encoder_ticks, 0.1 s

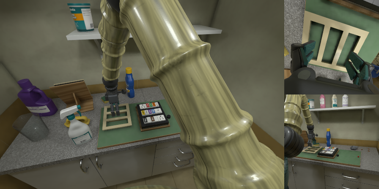R joints 139 -15 12 102 6 -36 109, 719 3 96, -1 1 -100, -100 7 1, 98. Torso joints 666. Base. Head -15 38. Camera 134 -23 658, 76 -21 -61, -27 -96 0
3630,1880,2188,3206,2111,1642,3283,98,666,0,0,2048,1873,2478

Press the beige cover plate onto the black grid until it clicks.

3622,1879,2186,3204,2112,1647,3282,98,666,0,0,2048,1873,2478
